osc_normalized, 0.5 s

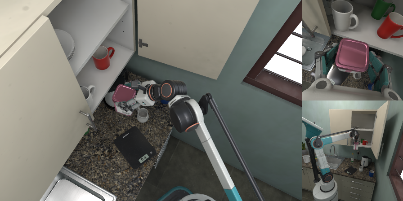R 604 11 541, 61 40 -69, 55 -84 -1, 86. Camera 191 231 1465, 33 -28 -90, -59 -80 4

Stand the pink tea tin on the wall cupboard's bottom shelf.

[0.097, -0.219, 0.424, 0.000, 0.000, 0.000, -0.29]
